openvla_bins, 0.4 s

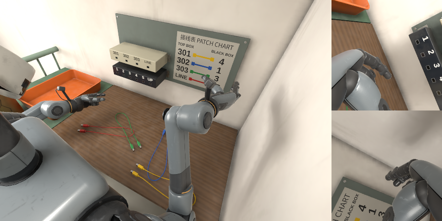R 193 -98 557, 5 -69 72, 96 24 16, 96, tips 17 -13 122, 29 106 123, 6 107 125, -18 107 121. L -333 -66 827, 95 -11 31, 32 25 -91, 42, tips 17 -5 123, 27 -82 125, 6 -44 75, -13 -40 67. Base. Camera 733, 5 -73 -68

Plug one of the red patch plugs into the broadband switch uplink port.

128 128 128 128 128 128 255 128 128 128 128 128 128 128 128 128 128 128 128 143 141 139 42 144 121 52 128 119 128 127 134 128 128 128 128 128 128 128 128 128 128
